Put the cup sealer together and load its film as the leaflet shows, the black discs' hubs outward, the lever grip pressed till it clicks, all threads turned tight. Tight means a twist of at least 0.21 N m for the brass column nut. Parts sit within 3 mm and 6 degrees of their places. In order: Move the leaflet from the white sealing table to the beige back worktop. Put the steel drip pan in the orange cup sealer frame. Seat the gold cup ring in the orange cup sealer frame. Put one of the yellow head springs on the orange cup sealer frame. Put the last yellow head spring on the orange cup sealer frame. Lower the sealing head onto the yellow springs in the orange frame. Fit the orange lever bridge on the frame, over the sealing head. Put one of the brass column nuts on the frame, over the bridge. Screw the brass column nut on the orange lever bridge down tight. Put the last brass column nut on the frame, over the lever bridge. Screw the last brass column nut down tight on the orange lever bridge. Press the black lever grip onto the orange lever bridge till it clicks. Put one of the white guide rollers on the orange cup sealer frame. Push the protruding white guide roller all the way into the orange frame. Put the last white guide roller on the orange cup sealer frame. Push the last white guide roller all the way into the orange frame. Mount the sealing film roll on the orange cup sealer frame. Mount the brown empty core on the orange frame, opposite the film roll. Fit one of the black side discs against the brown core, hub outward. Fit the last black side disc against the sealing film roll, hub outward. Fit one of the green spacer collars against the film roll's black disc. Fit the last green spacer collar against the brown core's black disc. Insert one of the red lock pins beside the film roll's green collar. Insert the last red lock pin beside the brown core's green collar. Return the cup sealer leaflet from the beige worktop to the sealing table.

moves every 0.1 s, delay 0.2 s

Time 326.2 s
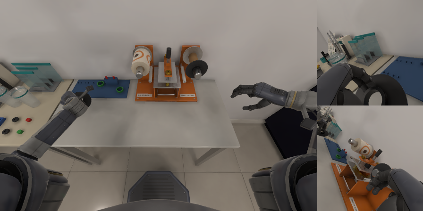C555 R591600328464588530432453557060t515509624i524584625m506584625r490540566l478539560e611607239 L390634356481587546580541455044t515484624i524425625m506425625r490458556l478458551e390599248 E500554

L541486497513509509500e508511494
L541486497513509510500e508510497
L540486497513510510500e507508499
L540487497513510509500e506507502
L540487497513510509500e505506505
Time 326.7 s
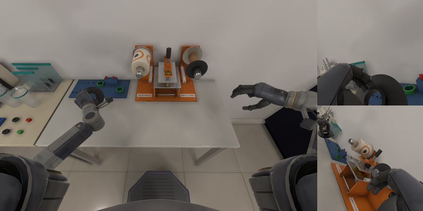C555 R591600328464588530432453557060t515509624i524584625m506584625r490540566l478539560e611607239 L413626356477569569561565455044t515485624i524425625m506425625r490458556l478458551e395605245 E500554

L540487498513510510500e505505509
L540486498513510510500e505504512
L540486498513510509500
L540487498512510509500
L539487497512510510500
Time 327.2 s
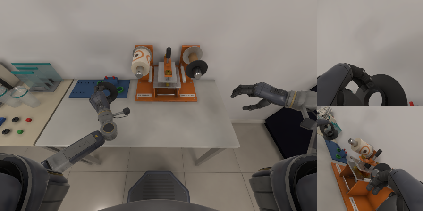C555 R591600328464588530432453557060t515509624i524584625m506584625r490540566l478539560e611607239 L436618356481546587540584464044t515485624i524425625m506425625r490458556l478458551e397607250 E500554

L539487497513510509500
L539487498513510509500
L539486499513510509500
L538486498513510509500
L538487499513510510500
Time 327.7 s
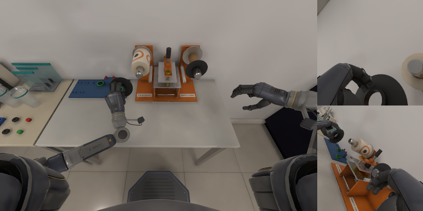C555 R591600328464588530432453557060t515509624i524584625m506584625r490540566l478539560e611607239 L458609356493521597518596480044t515485624i524425625m506425625r490458556l478458551e401609260 E500554

L537487503513509510500
L534487508511508508500
L522492516507506505500
L508496520
L500498513
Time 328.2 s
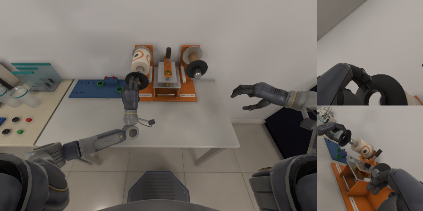C555 R591600328464588530432453557060t515509624i524584625m506584625r490540566l478539560e610607239 L477603360506501600500600499044t515485624i524425625m506425625r490458556l478458551e407609273 E500554

hold
hold
hold
hold
hold
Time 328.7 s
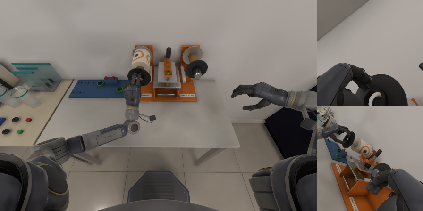C555 R591600328464588530432453557060t515509624i524584625m506584625r490540566l478539560e610607239 L477602363507501600500600499044t515485624i524425625m506425625r490458556l478458551e408608275 E500554

L499500499
L499500499501500500500
hold
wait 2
L498499503
L497499507499500500500
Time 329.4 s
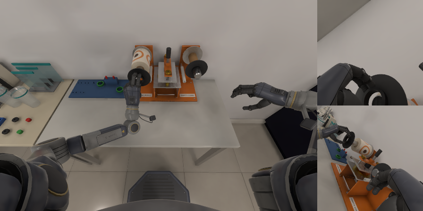C555 R591600328464588530432453557060t515509624i524584625m506584625r490540566l478539560e610607239 L477602363507500600500600500044t515485624i524425625m506425625r490458556l478458551e409608275 E500554

L498499509
L499499509
L499499510
L499499512
L499499514
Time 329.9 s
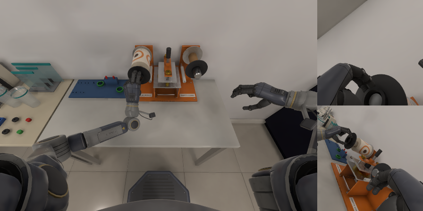C555 R591600328464588530432453557060t515509624i524584625m506584625r490540566l478539560e610607239 L477602368507501600500600499044t515485624i524425625m506425625r490458556l478458551e409607277 E500554

L500499515
L500499516
L499499515
L499499513
L499499510t501477495r500499500
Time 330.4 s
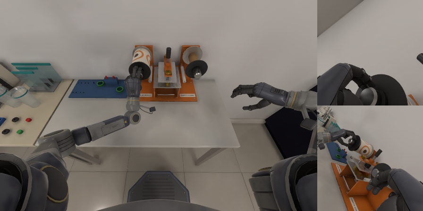C555 R591600328464588530432453557060t515509624i524584625m506584625r490540566l478539560e610607239 L477602378507501600500600499044t515485624i524425625m506425625r490458556l478458551e413606283 E500554

hold
L499499500
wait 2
L499500499t501483497i499508499m500508498
Lt500494500i500503500m500503500
L499500498t500501500i500499500m500499500
Lt500502500i500498500m500498500
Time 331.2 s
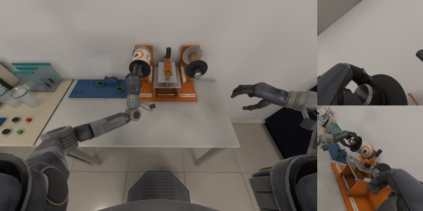C555 R591600328464588530432453557060t515509624i524584625m506584625r490540566l478539560e610607239 L477602381507501600500600499045t515485624i524425625m506425625r490457556l478458551e414605284 E500554

L500500497t500503500i500497500m500497500
L500499496t500504500i500496500m500496500
L499499490t500504500i500493500m500493500r500502503l500502504
L499499481r500503504l500501503
L498499469t500501500r500502507l501502506
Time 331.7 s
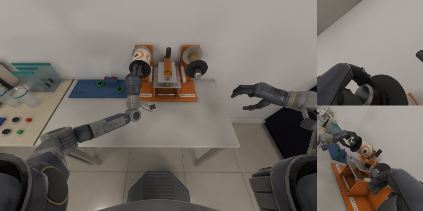C555 R591600328464588530432453557060t515509624i524584625m506584625r490540566l478539560e610607239 L477602378507501600500600499056t515490624i524419625m506419625r490458557l478459552e413606283 E500554

L495499461498500500500l501500503
L485497465493501502500i499500500r500500504l500500503
L474496472487503503500r500500502l500500502e461481469
L468496477483504503500r500500502e457471469
L467496480482504504500
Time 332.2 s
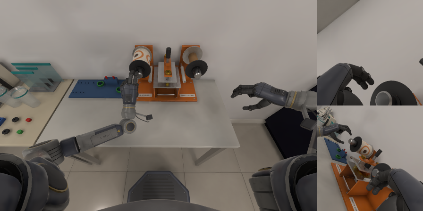C555 R591600328464588530432453557060t515509624i524584625m506584625r490540566l478539560e610607239 L471602361508512599498599488060t515491624i524416625m506416625r490460565l478460558e400604269 E500554

L467495481482504504500l500500501
L468495481482504504500
L468496481482504504500
L468496481483504504500l501501501
L468496481483504504500e483439471
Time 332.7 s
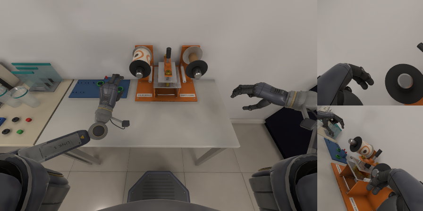C555 R591600328464588530432453557060t515509624i524584625m506584625r490540566l478539560e611607239 L453601351513546588488589455060t515491624i523416625m506416625r490460566l478460559e381581250 E500554

L468496482482503504500
L469496482482503504500
L469495482482504504500
L469496482482504504500
L469496483482504503500
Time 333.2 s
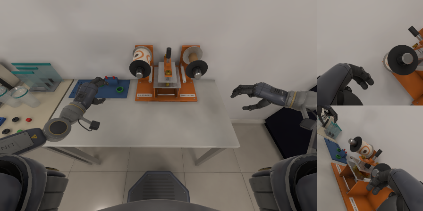C555 R591600328464588530432453557060t515509624i524584625m506584625r490540566l478539560e611607239 L436600340514573566479568430060t515491624i523416625m506416625r490460566l479461560e377548233 E500554

L468497483482504503500
L468498483483503504500
L473498484485503504500e507495484
L479498487487503503500
L488499493
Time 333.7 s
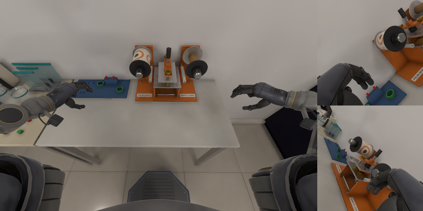C554 R591600328464588530432453557060t515509624i524584625m506584625r490540566l478539560e611607239 L419600330512591538470540414060t515491624i523416625m506416625r490460566l479461560e382539218 E500554

L496499497
L500499499500500500500
hold
L500500499 B501500500
B509501500
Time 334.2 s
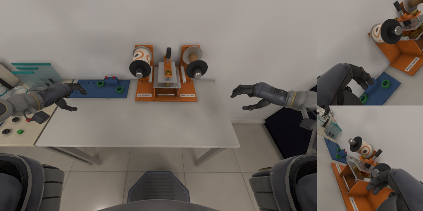C555 R591600328464588530432453557060t515509624i524584625m506584625r490540566l478539560e611607239 L416599328512594532468534412060t515491624i523416625m506416625r490460566l479461560e383538217 E500554

B522503500
B534505500
B539505500
B535505500
B523503500
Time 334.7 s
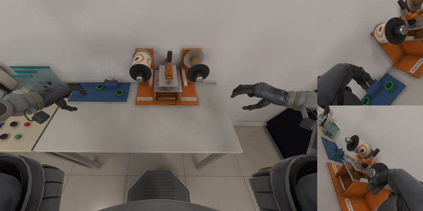C554 R591600328464588530432453557060t515509624i524584625m506584625r490540566l478539560e611607240 L416600328512594532468535412060t515491624i523416625m506416625r490460566l479461560e383538218 E500554

hold
hold
hold
hold
hold
